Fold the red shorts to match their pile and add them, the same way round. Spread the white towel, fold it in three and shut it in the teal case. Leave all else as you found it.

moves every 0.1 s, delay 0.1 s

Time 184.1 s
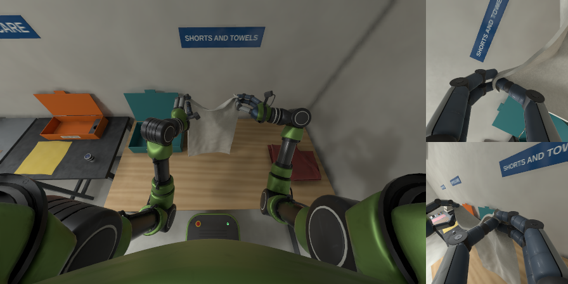C558 R527605367429509570571517569000t500494641i512507644m488505644e562654272 L473606366513503599534594492000t500505641i512493644m488494643e449656262 E500558

R496499530 L495499530
R496499533 L495499532
R496499536500500500500 L495498535500499500500
R496499538 L494498537
R496499541 L494498541
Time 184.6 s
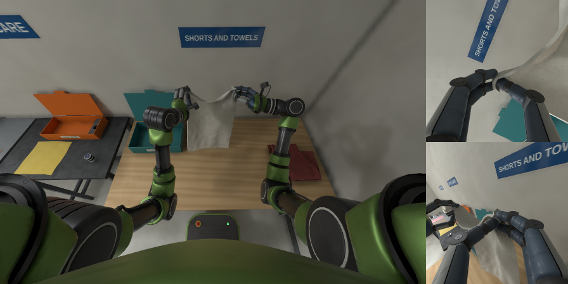C558 R525605381429508570570518569000t500494641i512507644m488505644e563650281 L471605380513503599534594493000t500505641i512493644m488494643e449654271 E500558

R495499544500499500500 L493499543
R495499546 L493499546
R496498547 L493499547
R496499547 L494499547
R496499547500500499500 L494499546500499501500
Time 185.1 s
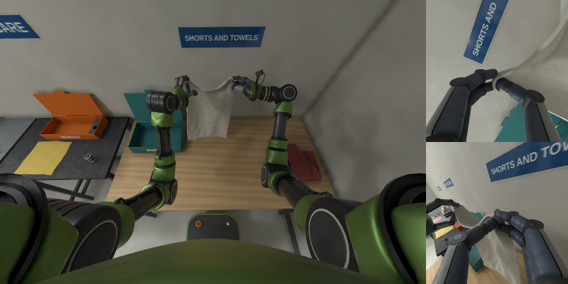C559 R524605400428508569569518570000t500494641i512507644m488505644e564642295 L469605399513503599534594493000t500505641i512493644m488494643e449649283 E500558

R497500548 L494500546499499502500
R497500549 L494501547
R498503549 L494503548499499502500
R498505547 L494505547499499503500
R498507541 L494507542498499503500
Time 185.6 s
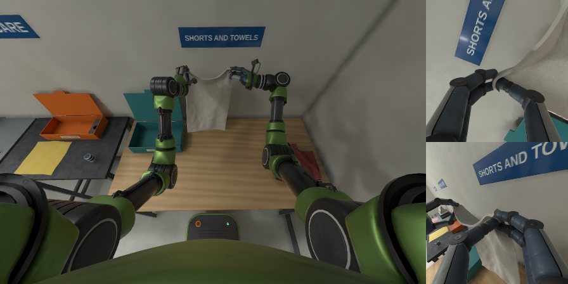C559 R523606420428509569569517570000t500494641i512507644m488505644e564630310 L467606419511505599532594492000t500505641i512493644m488494643e449642296 E500558

R498508534 L495508534498499503500
R499510522501501499500 L497511522498499503500
R500513511501500498500 L498514511499499503500
R500520502502500496500 L499520503499499504500
R501526498503500495500 L500525499498499504500
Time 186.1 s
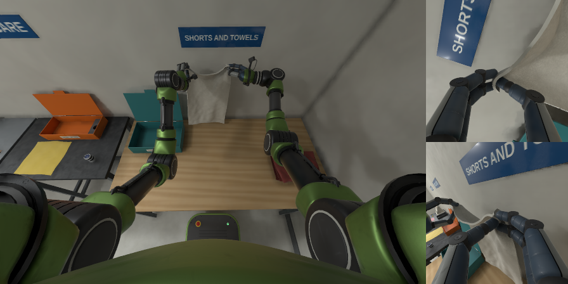C559 R522611431428509569569516570000t500494641i512507644m488505644e564618319 L465611430510507599528596490000t500505641i512493644m488495643e449636303 E500558

R501529497504500494500 L500528497498499504500
R501528497504500494500 L500528497498499504500
R501519497 L500520497
R500510497
L500503498
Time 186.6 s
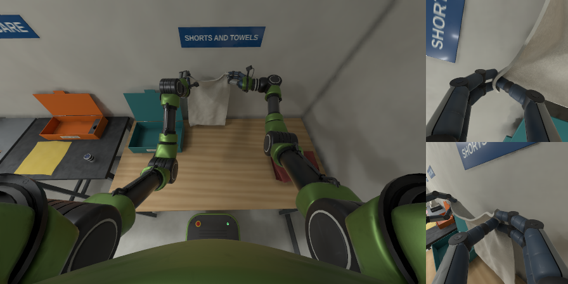C559 R523621431429511569570508571000t500494641i512507644m488505644e564619319 L465621430508510599523597488000t500505641i512493644m488495643e450639300 E500558

L500500498499500500500
hold
hold
hold
R500505492503499495500 L500505493499500501500
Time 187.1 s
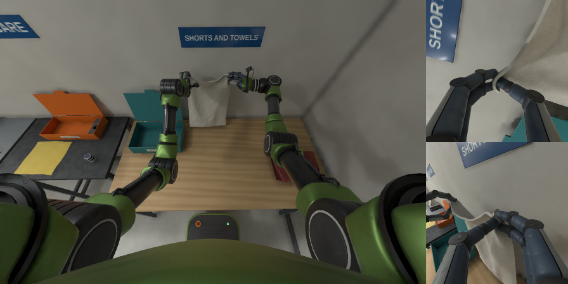C559 R523622431429511569570507571000t500494641i512507644m488505644e564620318 L465622430508511599523597487000t500505641i512493644m488495643e450639300 E500558

R500511485505499491500 L500511485498500503500
R500515475507499488500 L500515475497499504500
R500516467508499487500 L500516467497499504500
R500515460509499487500 L501515461497499504500
R500516457509499486500 L501516457497499504500
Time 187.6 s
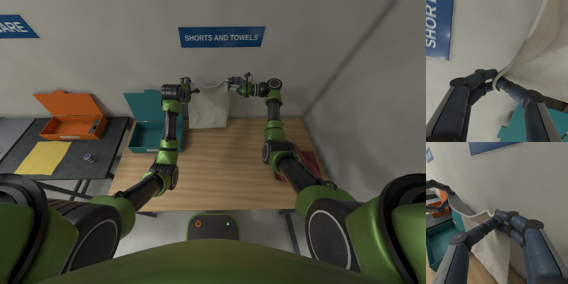C559 R523627423429515569569493572000t500494641i512507644m488505644e564626313 L465627422507515599519597484000t500505641i512493644m488495643e450642295 E500558

R500517456508499486500 L501517457496499504500
R500519457508498486500 L500519458496499504500
R500521458509497485500 L500521459495500504500i500517492
R501523459509496484500 L500524459495500504500
R501525458509495483500 L500526458495500503500
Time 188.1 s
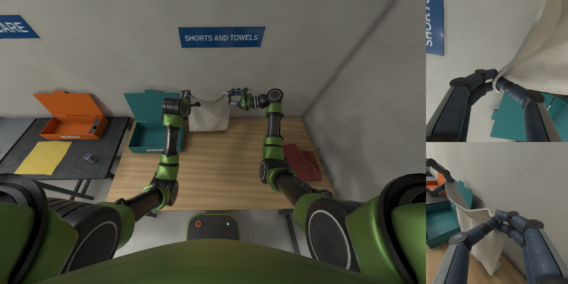C559 R523635407432520570564471571000t500494641i512507644m488505644e562640299 L466635406505521598514597479000t500505641i512493644m488495643e450649282 E500558

R500527457509494483500 L501527458495500503500
R500529457509494483500 L501529457494500503500
R500530456509494483500 L501530457494500503500
R500531456509494483500 L500531456494500503500
R500531456509494483500 L501532456495501503500
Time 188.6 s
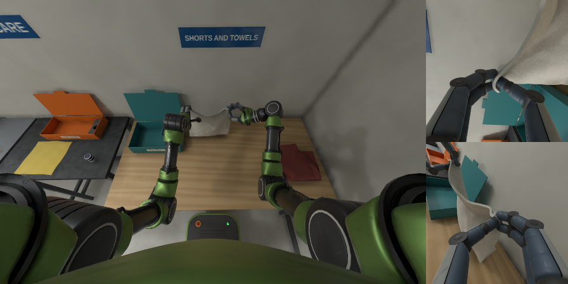C559 R524647390432528568549448570000t500494641i512507644m488505644e560648284 L466647389504528596510595471000t500505641i512493644m488495643e449655267 E500558

R500532456508494482500 L501532456495501504500
R501532457508495482500 L501532457494501504500
R501532458508494483500 L500532458494500503500
R501532459508493484500 L500532459494500502500
R500532460508491485500 L500532460494500502500
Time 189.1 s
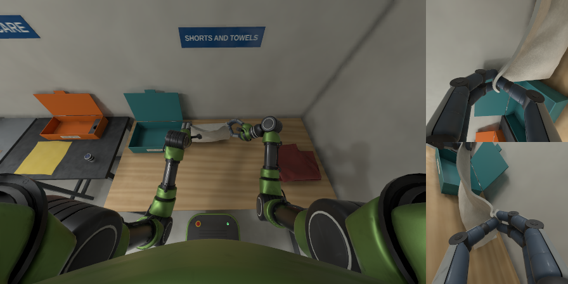C558 R524660373434536566528430566000t500495641i512507644m488505644e558655268 L467660372503536593505593464000t500505641i512493644m488495643e446658250 E500558

R500532461507490486500 L501532461494500501500
R500532461506489486500 L501532461494500501500
R501532462506489486500 L501532461494500500500
R501532462506489487500 L500532462494500500500
R501532462506489487500 L500532462494500500500
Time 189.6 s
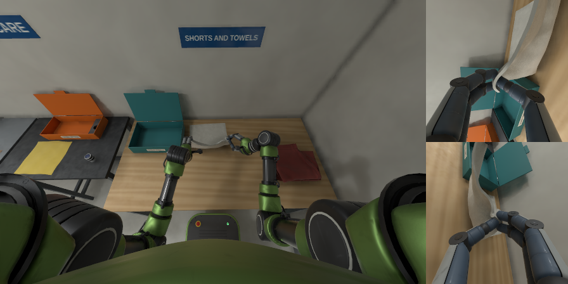C558 R524674358433543561505421561000t500495641i512507644m488505644e556657253 L467674356503544590504590456000t500505641i512493644m488495643e442657235 E500558

R501532463506488487500 L500532463495500500500
R501532463506488487500 L500533463494500500500
R501532464506488487500 L501533464494500500500
R500533464506489487500 L501533464494500500500
R500533464506489487500 L501532464494501500500
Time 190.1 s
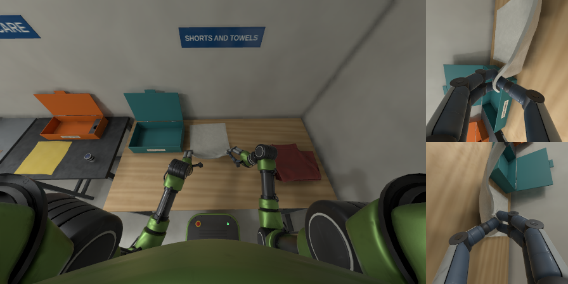C558 R525687343432550554481417553000t500495641i512507644m488505644e555658239 L467687342503551586504586449000t500505641i512493644m488495643e438655223 E500558

R500532464505488487500 L501532464494501500500
R501532464505487488500 L500533464493500500500
R501533465504487489500 L500533465492500500500t500481489
R501534465504487489500 L501534465491500500500
R501534466504486489500 L501534466491500501500
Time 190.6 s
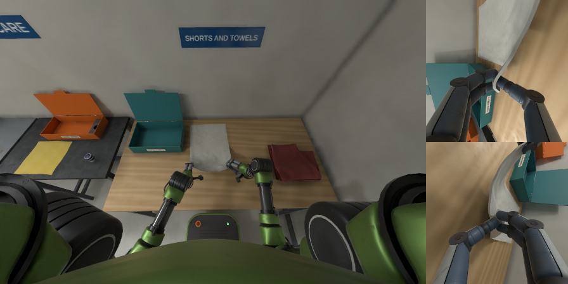C558 R525701329432558546459419541000t500495641i512507644m488505644e555656226 L467701328503559581504581441000t500504641i512493644m488495643e432652214 E500558

R501533466504486489500 L501533466491500501500
R501532467504486489500 L500532467492500500500m500516492
R501530468504487489500 L500530468492500500500
R501528469503487489500 L500528469492500500500
R500525472502488490500 L501525472492501500500
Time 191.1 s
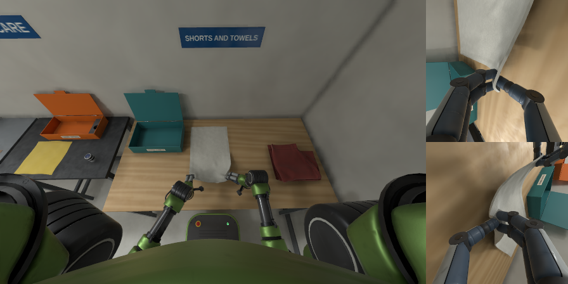C558 R525714316434566536440425527000t500495641i512507644m488505644e557653216 L468714315502568574503574432000t500504641i512493644m488495644e428650210 E500558

R500522475502489491500 L501522475491500500500i500518491
R500519478501490491500 L501519478492500500500
R501516480501491492500 L501516480492500500500
R501514482500492493500 L500515482493500500500
R501512484500493494500 L500512485494500500500
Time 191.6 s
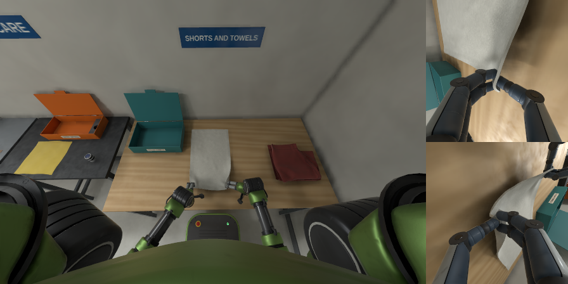C558 R525723306438573528428432516000t500495641i512507644m488505644e561651211 L468723305502575566503566425000t500504641i512493644m488495644e425649209 E500558

R500508489 L500508490
R500504494500497497500 L500504494497500500500
hold
hold
R500500500500500500500
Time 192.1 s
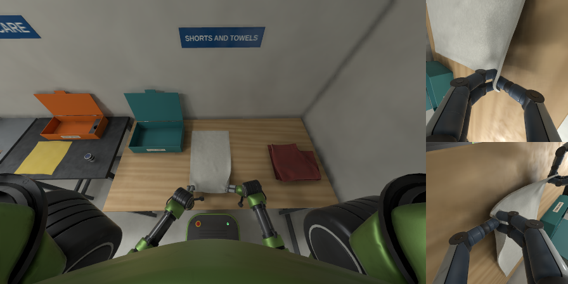C558 R525726303440576525424436512000t500495641i512507644m488505644e563651210 L468726302502578562503562422000t500504641i512493644m488495644e424648209 E500558

hold
hold
R500500500
R500501501 L501500501
hold
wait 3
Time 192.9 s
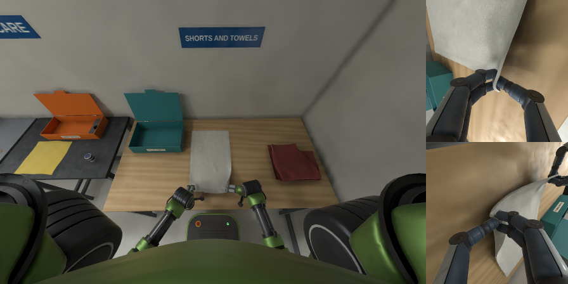C558 R525726303440576525424436512000t500495641i512507644m488505644e563651210 L468726302502578562503562421000t500504641i512493644m488495644e424649210 E500558

R500501497500499498500 L500501496
R499502494499497496500 L499502493498500500500
R499503490499495493500 L499504489497500501500
R499504487498494492500 L499505487496500501500
R499504486498493491500 L499506485495500500500
R499505486498493490500 L498506484495500500500
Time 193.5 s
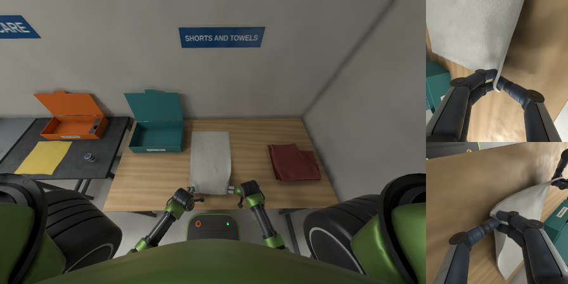C558 R525727301444580521420441509000t500495641i512507644m488505644e565651210 L468727299502580560503560420000t500504641i512493644m488495644e423648209 E500558

R499504487498493491500 L498505485495500500500
R499504489499494493500 L499504488496500500500i500517492
R498502492499496495500t500513494i500488495m500490496 L499502494497500500500t500488493i500511495m500510495
R497500496t500499501i500500499m500502501 L500500498t500501501i500500499m500498501
R497499498t500488504i500509502m500512503 L500498502t500513504i500490502m500488503
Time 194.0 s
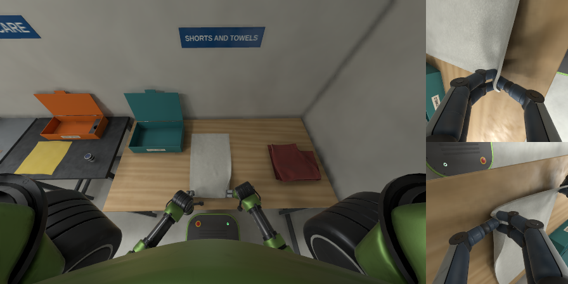C558 R525729296451586515413450503000t500495641i512507644m488505644e570651211 L467729294502583555503555417000t500505641i512493644m488495644e422647208 E500558

R497498500t500488504i500509502 L500497503m500489503
R496498500t500483504i500513502m500515502 L500497504t500518503i500486502m500484502
R496498500t500491501i500508501m500508501 L500497504t500510501i500492501m500491500
Rt500496500i500504500m500504500 Lt500505501m500496500
Li500499500
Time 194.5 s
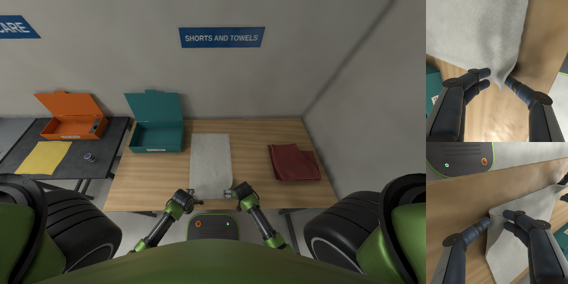C558 R524728295452587515413452503024t500479646i512520647m488520647e571651212 L467728295502584554503554416025t500522645i512480646m488479647e423648209 E500558

Lt500499500
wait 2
R504499499500500499500 L500500496
R508499499499499498500 L500500492t500501500
R512499499499498496500 L500499487
R515499499498498495500 L500498484m500499500
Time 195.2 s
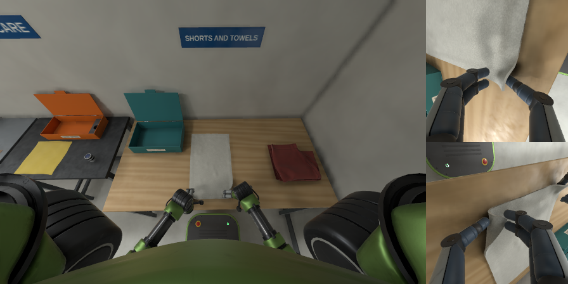C558 R524728295453587514412452503025t500478646i512520646m488520647e571651212 L467728294502584554503554416026t500522646i512479646m488479647e423648208 E500558

R517498499498498494500 L501497483
R518498499498498493500i500501500m500501500 L500495484i500499500
R516497500498497493500 L500494488500501500500
R514496500499497493500t500498500i500502500m500502500 L500493492500502501500t500501500i500498500m500499500
R511493500502495494500 L500489496501504502500
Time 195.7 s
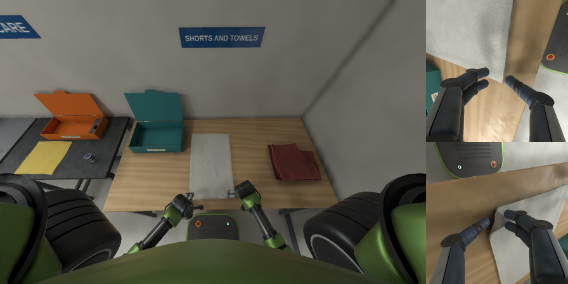C558 R531727295460591510409459501025t500478646i512521646m488521647e569651211 L467726289502584555503554416028t500523646i512478647m488478647e417645207 E500558

R510488501505493495500t500497500i500503500m500503500 L500485499502505504500t500502500i500498500m500498500
R508481501507492496500i500502500m500502500 L499479500502506504500
R507473502508491496500t500498500i500502500m500502500 L498474501502507505500t500502500m500498500
R506468503508491496500 L498471502502507505500i500499500
R504466503508492497500t500499500i500502500m500502500 L498470503502506504500i500499500
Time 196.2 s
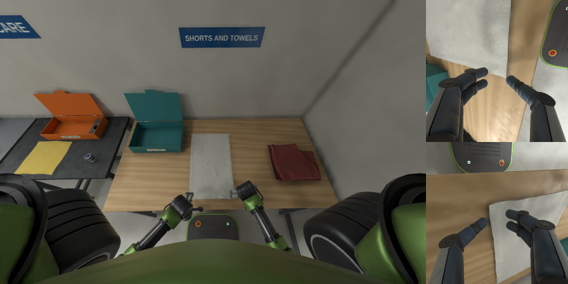C558 R535722295465593513406466490031t500475646i512523646m488523647e571649208 L467720288502583556494556417032t500525646i512476647m488476647e413644207 E500558

R503469503507493497500 L498473504501505504500m500499500
R501473503505495498500i500501500m500501500 L498477504501504503500
R501482502503496499500 L499485503
hold
R500497501501499500500
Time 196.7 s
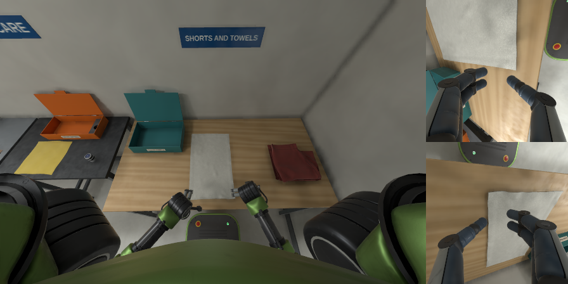C558 R536711297467593517407471480034t500474646i512525647m488525647e573647205 L466710289502582557486557419034t500526646i512475647m488475647e412643207 E500558

hold
hold
hold
R501499504500499500500 L500500504500503500500
R501499508500497500500 L500499509501506499500
R501498513500496500500 L500498514502509498500
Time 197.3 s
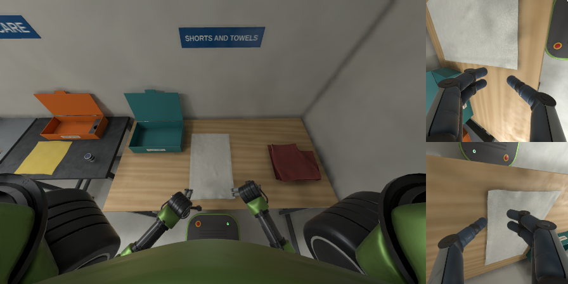C558 R536709298467593518407471477034t500474646i512525647m488525647e573647205 L466709290503582557484557419034t500526646i512475647m488475647e412643206 E500558

R502498517499494500500 L500498517502512498500
R502497520499493499500 L501498521503514498500
R503497523499492499500 L501497524503516497500
R503497526499491499500 L501497527504519497500
R503496530500490499500 L501496530505521497500
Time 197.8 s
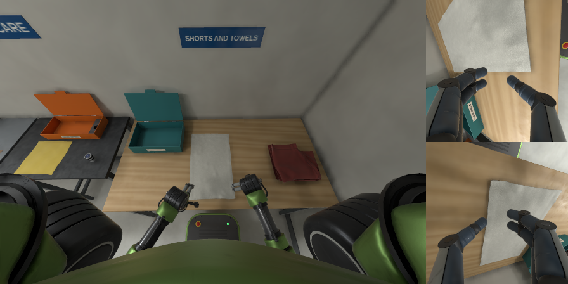C558 R537708305466593514409471469034t500474646i512525647m488525647e568650209 L467708298516580558472560425034t500526646i512475647m488475647e421645203 E500558

R503496532500489499500 L501496532505522498500
R503496532500489499500 L500496533505523499500
R503496532500489499500 L500496534506523499500
R503496532500489499500 L500497534506523500500
R503495532500489498500 L500496534506523500500
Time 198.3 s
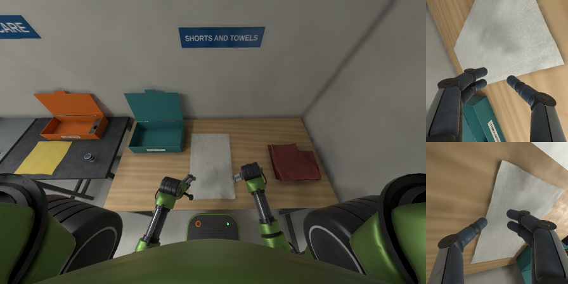C558 R538707317465594508415472456034t500474646i512525647m488525647e561654220 L468707311537575555453566442034t500526646i512475647m488475647e435649205 E500558

R502495532500489498500 L500496534506523501500
R501495532500490498500 L500496534506523501500
R501496532500490498500 L500496534506523502500
R501496532501489498500 L500496533507523503500
R501495532501489498500 L499496533507523503500
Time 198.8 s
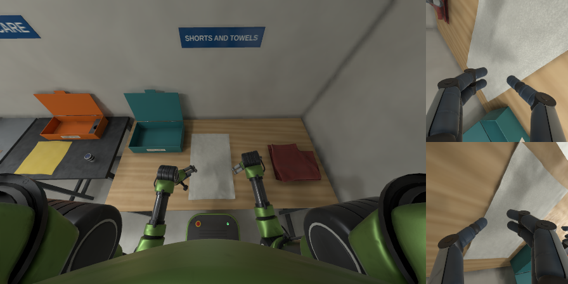C558 R539705330467594502421474444034t500474646i512525647m488525647e557657233 L468705324553571547437569466034t500526646i512475647m488475647e442654217 E500558

R500495531501489498500 L499496533507523504500
R500495531501490498500 L499495534507523504500
R499495531501490498500 L500495534507522505500
R499495531501489497500 L500495533507522505500
R498495531501489497500 L500495533507522506500
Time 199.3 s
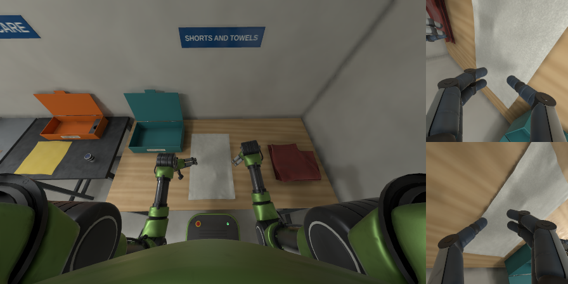C558 R539704343470595498430477432034t500474646i512525647m488525647e555658246 L468704338562570534427568495034t500526646i512475647m488475647e445657232 E500558

R498495531501489497500 L499495533507522507500
R498495531501490497500 L499495534507522507500
R498495531502490497500 L499495534507522508500
R497495531502490497500 L499495534506522508500
R496495530502490497500 L499494534507522509500
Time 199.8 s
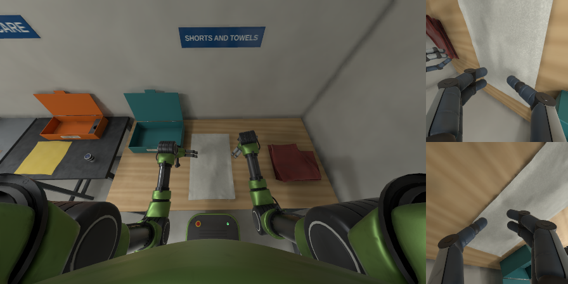C558 R538702356474597495440480422034t500474646i512525647m488525647e553657258 L468702351564574521424560525034t500526646i512475647m488475647e445658247 E500558

R496495531502490497500 L499494533507522509500
R496495530502490497500 L499494533507521510500
R495495531502490497500 L498494533506521510500
R495495531502490497500 L498494533506521511500
R494495531502490496500 L498495533506521512500
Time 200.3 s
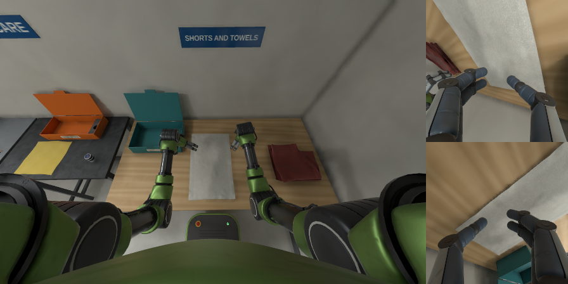C558 R536701368479598494451484414034t500474646i512525647m488525647e552654270 L467700365559580509429547552034t500526646i512475647m488475647e445656263 E500558

R494495531503490496500 L499495533507521512500
R494495530503490496500 L499494533507521513500
R494495530503490496500 L498494533507520513500
R493495530503490496500 L498494533506520514500
R493495530503491496500 L498494533506520514500
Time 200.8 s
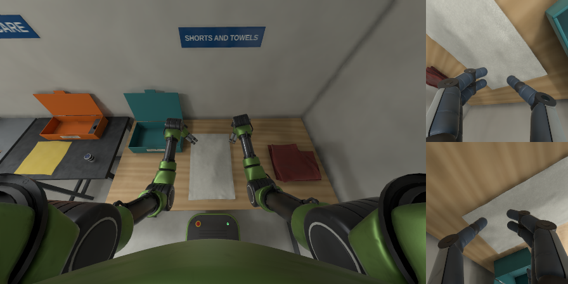C559 R534699381486599494463489408034t500474646i512525647m488525647e549650281 L466699378545589500441530575034t500526646i512475647m488475647e447652277 E500558

R492495530503491496500 L498494533506520515500
R492495530503491495500 L498495532506519515500
R492495530503491495500 L498495532505519515500
R492495530503491495500 L498494531505518516500
R493495528503491496500 L498494530505517515500
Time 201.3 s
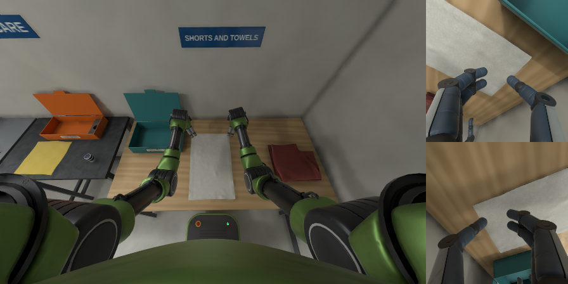C559 R531698394493600496475494403034t500474646i512525647m488525647e547644292 L465697392526597497460513591034t500526646i512475647m488475647e449646290 E500558

R493495525503492496500 L498495527504516515500
R494496522502493496500 L499495524504514513500
R495496519502494497500 L499496521503512512500
R496496516502495497500 L499496517503510510500
R496497513502496498500 L499497514502508508500
